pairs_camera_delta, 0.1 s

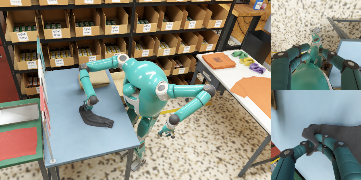R -421 145 1970, -42 28 86, 44 90 -8, 0, tips 0 -11 146, 12 4 147, -12 4 147. L 211 325 1683, -17 56 81, -95 13 -29, 27, tips 0 23 146, 12 -21 147, -12 -21 147. Base. Camera 2279, 10 -75 -65

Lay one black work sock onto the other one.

R: position x=+5 y=+6 z=-4 rotation rx=+4.7 ry=-1.9 rz=+2.9 thumb thumb_x=+0 thumb_y=+28 thumb_z=-16 index index_x=+0 index_y=-20 index_z=-11 middle middle_x=+0 middle_y=-22 middle_z=-12 | L: position x=+0 y=+0 z=+0 rotation rx=-0.1 ry=+0.0 rz=+0.1 index index_x=+0 index_y=+0 index_z=+0 middle middle_x=+0 middle_y=+0 middle_z=+0
